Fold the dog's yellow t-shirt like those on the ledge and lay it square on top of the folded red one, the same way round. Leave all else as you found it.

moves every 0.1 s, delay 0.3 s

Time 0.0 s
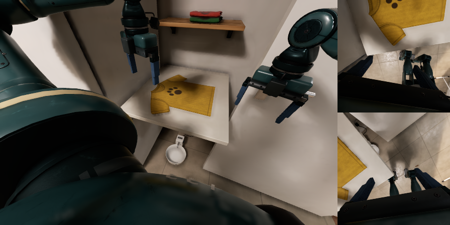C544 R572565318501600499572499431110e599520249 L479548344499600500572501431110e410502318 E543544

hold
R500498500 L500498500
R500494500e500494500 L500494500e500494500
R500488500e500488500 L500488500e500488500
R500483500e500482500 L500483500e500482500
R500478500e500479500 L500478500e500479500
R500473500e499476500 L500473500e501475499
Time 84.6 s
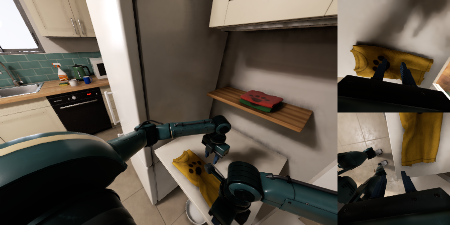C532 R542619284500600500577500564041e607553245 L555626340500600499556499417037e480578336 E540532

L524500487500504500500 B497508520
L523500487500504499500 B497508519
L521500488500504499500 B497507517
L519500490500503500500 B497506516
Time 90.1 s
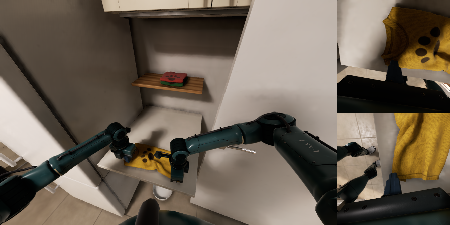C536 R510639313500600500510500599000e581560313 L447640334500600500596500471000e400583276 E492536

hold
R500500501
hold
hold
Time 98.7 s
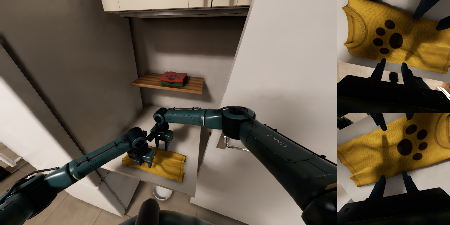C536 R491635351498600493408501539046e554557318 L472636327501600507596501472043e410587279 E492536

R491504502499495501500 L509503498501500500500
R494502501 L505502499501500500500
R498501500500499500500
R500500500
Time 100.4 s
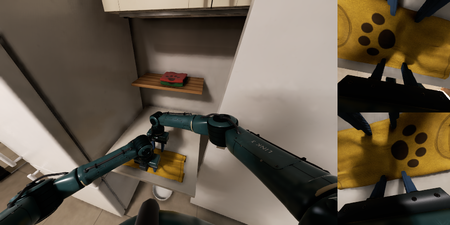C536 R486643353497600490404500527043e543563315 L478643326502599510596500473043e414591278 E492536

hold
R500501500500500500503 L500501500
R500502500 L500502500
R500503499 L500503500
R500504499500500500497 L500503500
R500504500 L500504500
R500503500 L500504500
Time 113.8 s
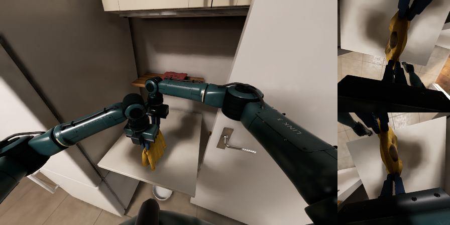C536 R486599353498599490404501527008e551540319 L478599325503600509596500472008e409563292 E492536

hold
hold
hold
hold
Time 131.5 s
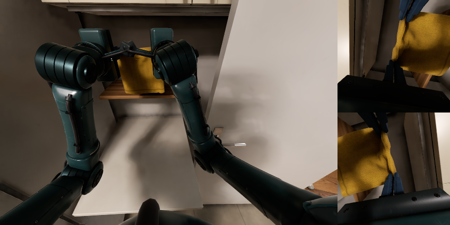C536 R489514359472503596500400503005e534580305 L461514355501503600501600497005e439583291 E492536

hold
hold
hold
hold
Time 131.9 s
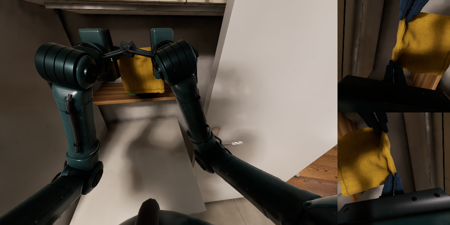C536 R489514359473503596500400503005e534580304 L461514355501503600501600497005e439583291 E492536

hold
hold
hold
hold
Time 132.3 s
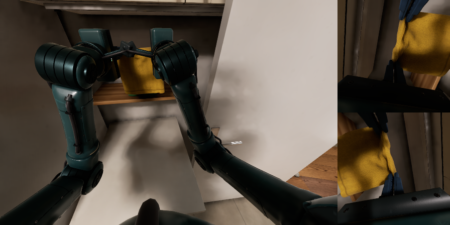C536 R489514359473503596500400503005e534580305 L461514355501503600501600497005e439583291 E492536

hold
hold
hold
hold
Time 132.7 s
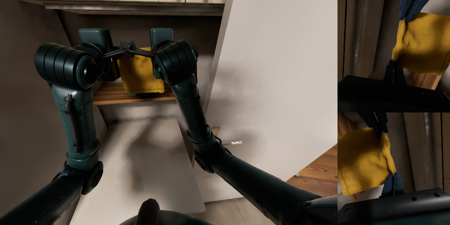C536 R489514359473503596500400503005e534580305 L461514355501503600501600497005e439583291 E492536

hold
hold
hold
hold
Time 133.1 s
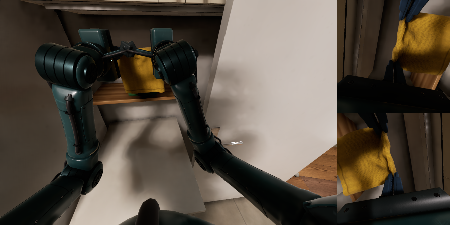C536 R489514359473503596500400503005e534580305 L461514355501503600501600497005e439583291 E492536

hold
hold
hold
hold
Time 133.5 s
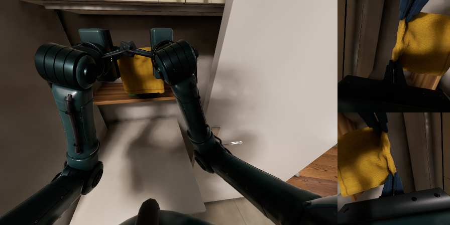C536 R489514359473503596500400503005e534580305 L461514355501503600501600497005e439583291 E492536

hold
hold
hold
hold
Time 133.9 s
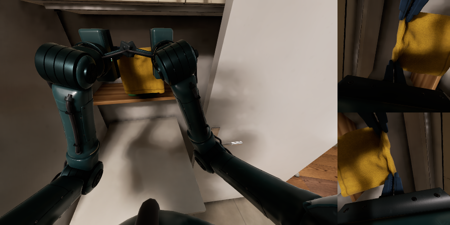C536 R489514359473503596500400503005e534580305 L461514355501503600501600497005e439583291 E492536

R498500505 L498499505
R496499511 L496499511
R495499516 L494499515500499501500
R494498517 L494499517
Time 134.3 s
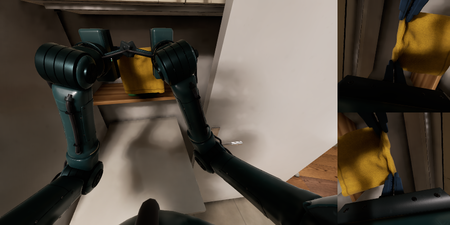C536 R489514359473503596500400503005e534580305 L461514355501503600501600497005e439583291 E492536

R494499517 L494498517
R494498518 L494499518
R494498520 L494499519
R494499521500499500500 L493498521
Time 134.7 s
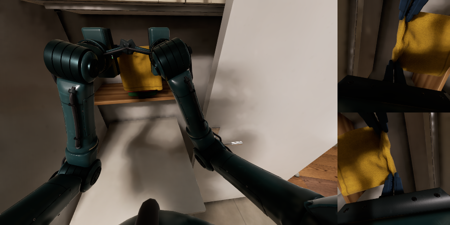C536 R487513365473503596500400503005e534579306 L458513361500503600500600497005e438582292 E492536

R494499521 L493498521
R494499522 L493499522
R494499523 L494500523
R494499523 L494499523
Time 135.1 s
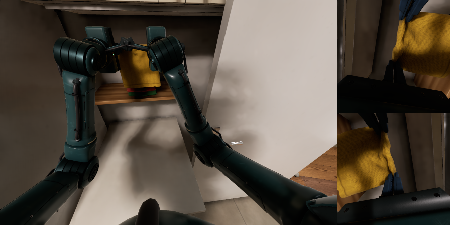C536 R484513374472504596499400504005e534576307 L455512370500503600500600497005e436580293 E492536

R494500524 L494499523e503493504
R495500524 L494500523e503492504
R495500524 L496500524
R495500523 L495500524
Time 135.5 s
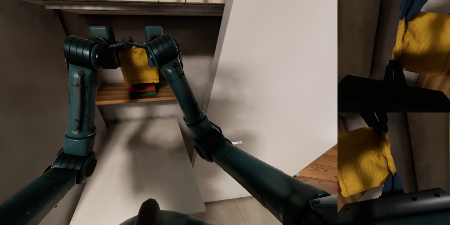C536 R481512384472504596499400504005e533572309 L453512380500503600500600497005e435577294 E492536

R495500523 L495500524
R496500523 L495500523
R496500523 L496501523
R496501523 L496501522
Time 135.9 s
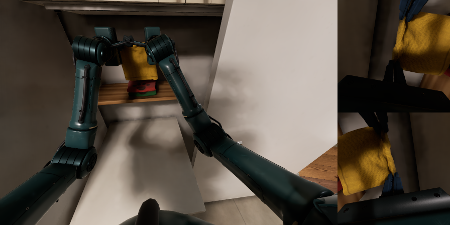C536 R479513394472504596499400504005e533568311 L451512390500503600500600497005e435574296 E492536

R497501522 L496501522500500499500
R497501521 L496500521
R497501520500500501500 L497501520
R497501519 L497501519
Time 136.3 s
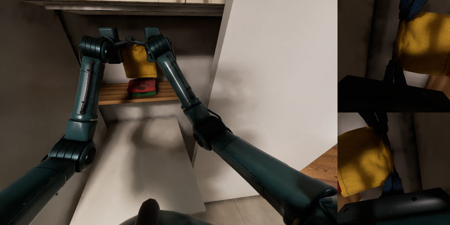C536 R477513404472504596499400503005e532563312 L449513399500503600500600497005e435569298 E492536

R497501518 L497501518
R497501517 L497501517
R497500515 L498501515
R498501513 L498501513
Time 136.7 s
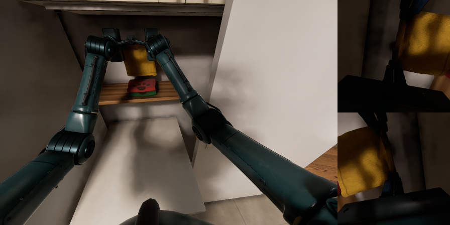C536 R476513412472503596500400504005e531557313 L448513408500504600501600496005e436564300 E492536

R499501508 L499500507
hold
hold
hold
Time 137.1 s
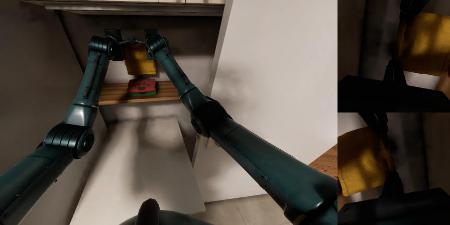C536 R475514418472503596500400504005e529551314 L447514414500504600501600496005e436559301 E492536

hold
hold
hold
L500500500
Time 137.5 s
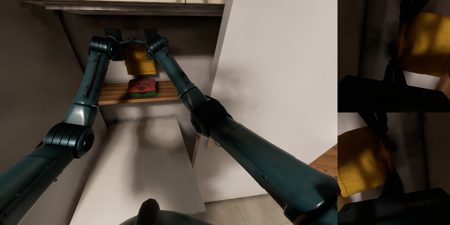C536 R475514419472503596500400503005e529550314 L447514414500504600501600496005e436558302 E492536

hold
hold
hold
hold
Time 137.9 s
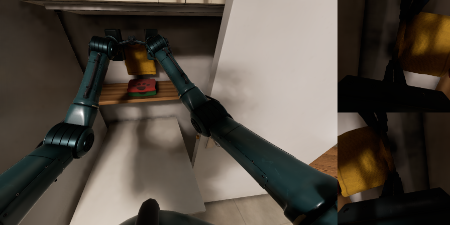C536 R475514419472503596500400503005e529550314 L447514414500504600501600496005e436559302 E492536

hold
hold
hold
hold
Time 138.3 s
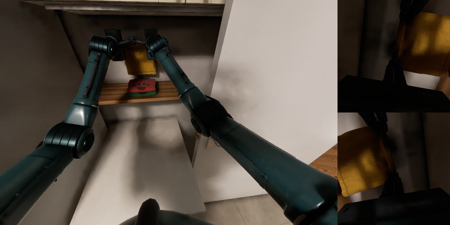C536 R475514419472503596500400504005e529550314 L447514414500504600501600496005e436559302 E492536

R500501502 L499501503500499501500
R499502505 L499502506
R499503506 L499503507
R499503506500500499500 L499504506501500500500
R499504505 L499505505
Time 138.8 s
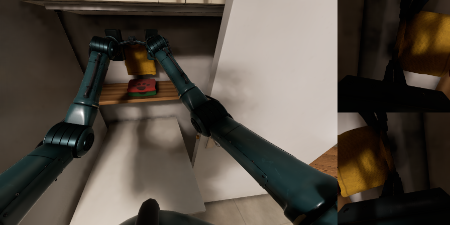C536 R475514419472503596500400504005e529550314 L446514415499504600500600496005e436558302 E492536

R499505503 L499506504
R499507502 L499507502
R500508501 L500507501
R500509500 L500508500
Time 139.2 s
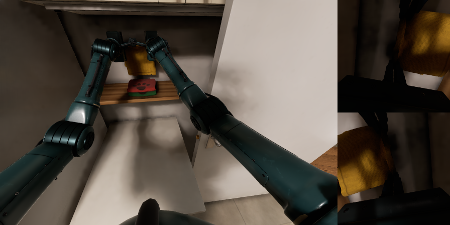C536 R475516422472504596499400504005e528547314 L446516418499503600500600497005e437557302 E492536

R500509500 L500509499
R500509500 L500510499
R501510499 L500510499
R501508498 L500508499
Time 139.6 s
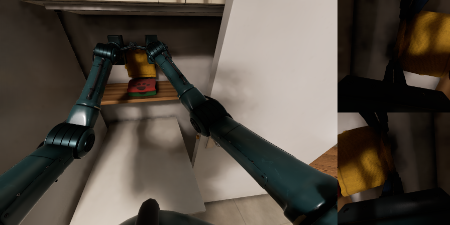C536 R474519422472504596499400504005e528549314 L446519418499503600500600497005e437559302 E492536

R501505496 L501505497
R501504494 L501504493499500500500
R502504491499500500500 L502504491
R502503489 L502503489499500500500
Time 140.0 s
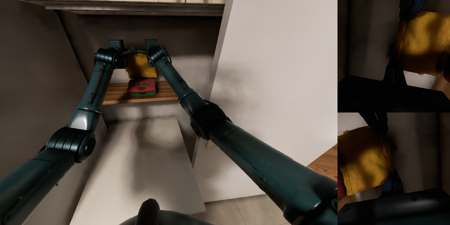C536 R475523421472504596499400504005e529553314 L446523417499503600500600497005e436562301 E492536

R502503488498500500500 L502503488498500500500e502511497
R502504488498500500500 L502503487
R503504487498500500500 L503504488498500500500
R503505488 L503505489
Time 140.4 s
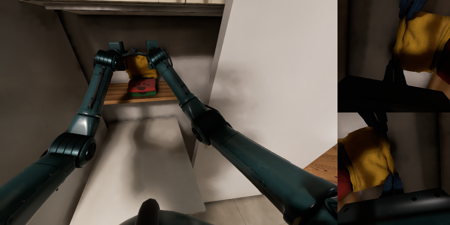C536 R475524417472505596499400505005e530558313 L447524413499505600501600495005e436566299 E492536

R502505489498500500500e499511496 L502505489498500500500
R502506490 L502507489498500500500
R502506489498500500500 L502506489498500500500
R503508489498500499500 L502508489498500500500
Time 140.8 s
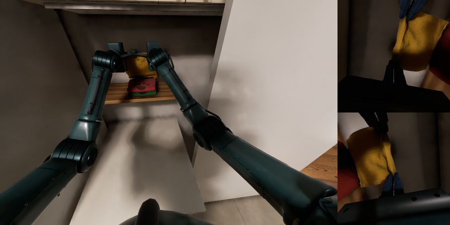C536 R476526412472508596499400508005e532563312 L448526408499508600501600492005e436570298 E492536

R502508489498500499500 L503507489498500500500
R502508490498500500500 L502508490498500499500
R502507490498500500500 L502507490498500499500
R502507490498500500500 L502508490498500500500
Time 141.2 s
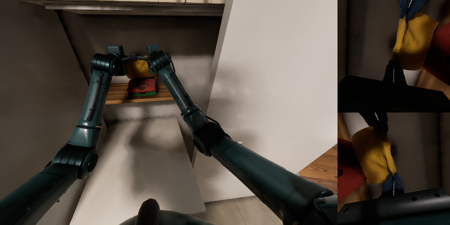C536 R478529408472511595498401511005e532568311 L449529404499511599501599489005e436574296 E492536

R501508490498500500500 L502507491498500500500
R501508491498500500500 L502507491498500500500
R502507492498500500500 L502508492498500500500
R502507492498500500500 L502508492
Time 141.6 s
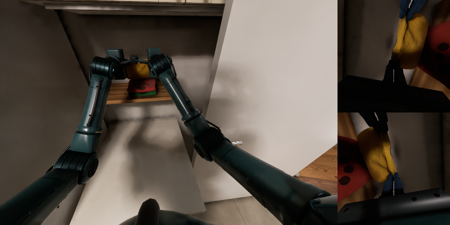C536 R478532403472514595498401514005e533572309 L450532399499514599502599486005e436578294 E492536

R502507493498500500500 L502508492498500500500
R502508493 L502507493
R502508493498500500500 L502507493498501500500
R501507494 L501507494
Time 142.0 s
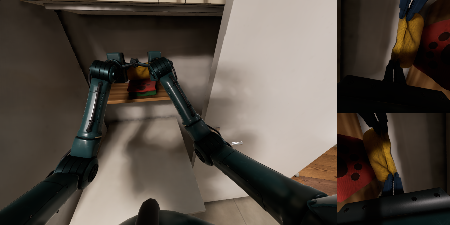C536 R479535400472516594498401516005e534575308 L450535396499516599502599484005e436581293 E492536

R501506494499500499500 L501506494499500500500
L501504496
hold
R500500500
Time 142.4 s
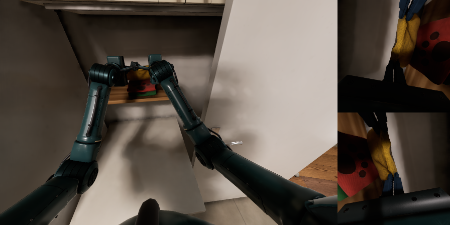C536 R480538397472518594497402518005e535578306 L451538393500518598502598482005e435583291 E492536

hold
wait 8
R500502498499500501500 L501502498499500500500
R500504496498500501500 L501504496498501500500
R501506494 L502506494498501500500
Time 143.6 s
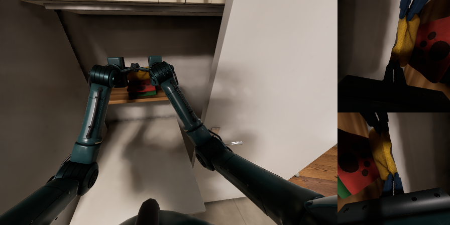C536 R480539396472519594496402519005e535579306 L451539392499519598502598481005e436584290 E492536

R501507493498501500500 L501507493498500500500
R501508493 L501508493
R501508493498500500500 L501507493498500499500
R502509493 L501509493
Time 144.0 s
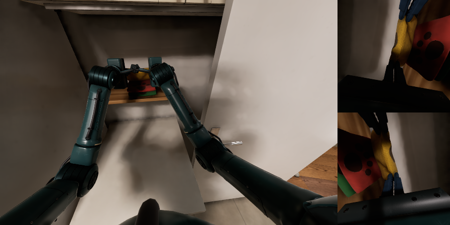C536 R480541394472520594497402521005e535580305 L452541390500521598503598479005e435585290 E492536

R502509493498500500500 L502508492498500500500
R501509493498500500500 L502509492e504508495
R501509493 L501509493498500500500
R501510493498500499500 L501510493
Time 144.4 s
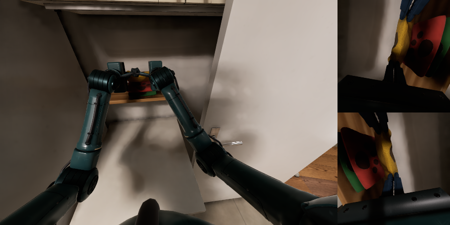C536 R481544391472523593497403523005e535583304 L452544387500523597504597477005e435588288 E492536

R501509493 L501509493498500500500
R501509493 L501509494
R501509494499500500500 L501508495499500500500
R501508495498500500500 L502509495499500500500
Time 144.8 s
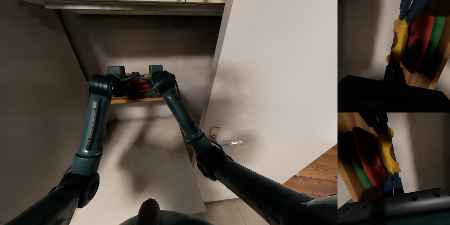C536 R481548388472525593497403525005e536586302 L453548384500525597504597475005e436591286 E492536

R501508495 L502508495
R501507496 L501507496499500500500
R501505497 L501506496
R501503498499500500500 L501504498499500500500
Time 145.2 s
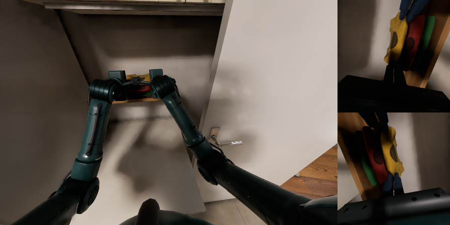C536 R481551386472527592496404527005e537589300 L453551382500526596504596474005e436593283 E492536

L500501499
hold
hold
hold
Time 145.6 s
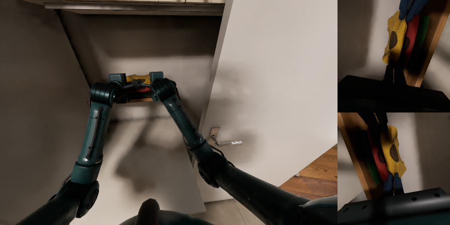C536 R482553385472528592496404528005e538590299 L454553381500527596504596473005e436595282 E492536

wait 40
R500501499 L500501499
R500501497500500500511 L501501497500500500511
R500500497 L501500498
R500497499500500500513 L500498499500500500519
R500498501 L500497500
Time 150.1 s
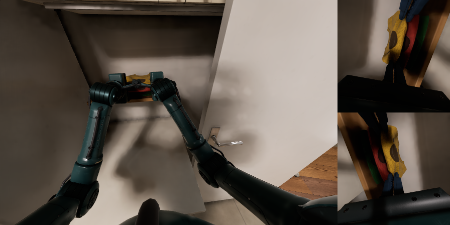C536 R482553384472528592496404528007e538590299 L453553380500527596504596473005e436595282 E492536

R500498501500500500512 L500498500499500500513
R500495500 L500496500
R500494500 L500496500
hold
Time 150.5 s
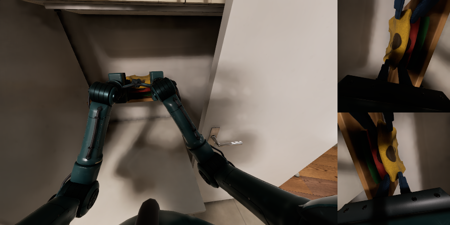C536 R482552384472527592496404528029e537590299 L454552380500527596504596473028e436595282 E492536

R500498500
R500499498 L500500498
R501499496 L500500497
R501500495 L501500495
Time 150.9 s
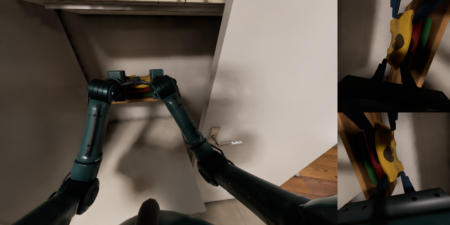C536 R482551384472527592496404527036e537589300 L454550380500528596504596472037e436594283 E492536

R502500494 L501500494
R502500493 L501500493
R502501492500500500503 L500500492500500500503
R502501492 L500500491
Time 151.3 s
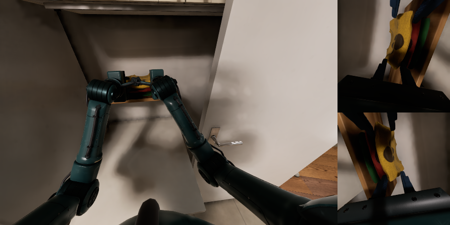C536 R482550382472527592496404527036e537590299 L454550378500528596504596472037e436594283 E492536

R502500491e498504495 L500500490
R503500490 L500500489
R503500489 L500500489
R504500488 L499500488
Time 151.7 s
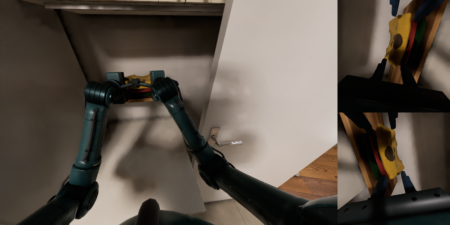C536 R483551379472527592496404527039e538591298 L454550375500528596504596472040e436595281 E492536

R505499488500500500504 L499499487500500500504
R506499488 L498499486
R506499488500500500505 L498499486
R507499487 L497499486e501505495
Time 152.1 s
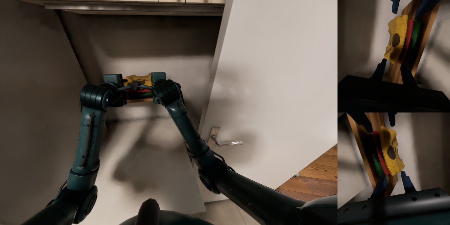C536 R485551374472527592496404527039e538594296 L454551370500528596504596472040e435597279 E492536

R507498487 L497498486500500500503
R508498487 L496498485
R508498487500500500504 L496498485
R508498488 L496498486
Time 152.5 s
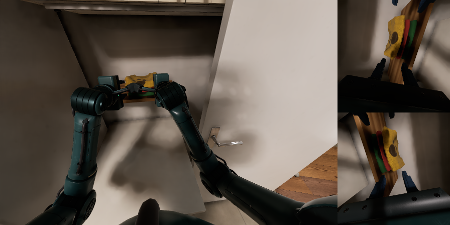C536 R487550369472527592496404527045e539596294 L453550364500528596504596472047e435599277 E492536

R508498488 L496498487500500500504
R508498489 L496498488
R507499491 L496498489
R504499495 L498499493
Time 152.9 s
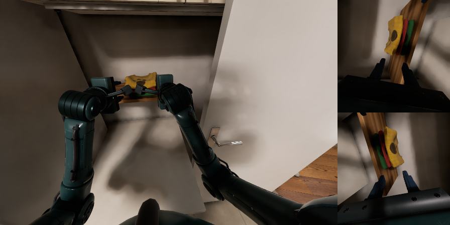C536 R491549363472527592496404527049e541597293 L451549358500527596504596473050e434600275 E492536

L499500498
hold
hold
hold
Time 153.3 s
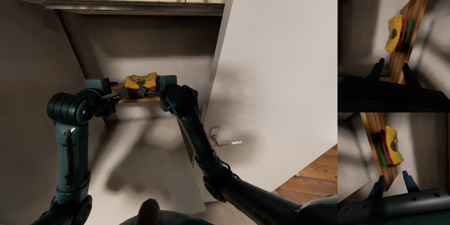C536 R493549360472527592496404527049e542598292 L450549354500527596504596473051e433601274 E492536

hold
hold
hold
hold
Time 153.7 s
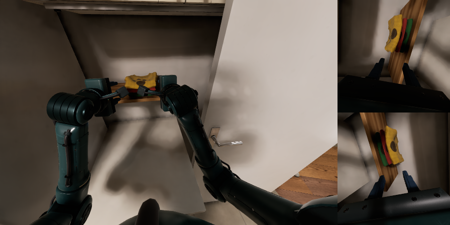C536 R493549360472527592496404527049e542598292 L450548354500528596504596473051e433601274 E492536

hold
hold
hold
hold
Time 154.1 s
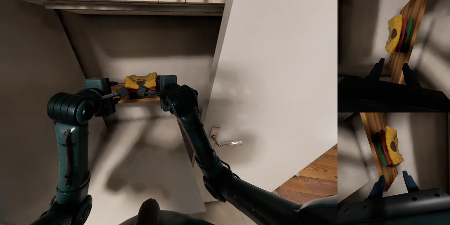C536 R493549360472527592496404527049e542598292 L450548354500528596504596473051e433601274 E492536

done
